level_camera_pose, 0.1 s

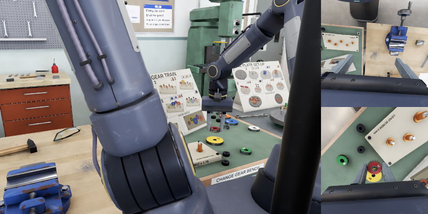R 214 350 890, 0 100 0, -99 0 14, 38. L -160 32 624, 0 100 0, -90 0 -45, 110. Base. Camera 449, 0 29 96, 100 -1 0
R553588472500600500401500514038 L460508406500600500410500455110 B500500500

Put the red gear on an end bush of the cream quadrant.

R542588466500600500401500513028
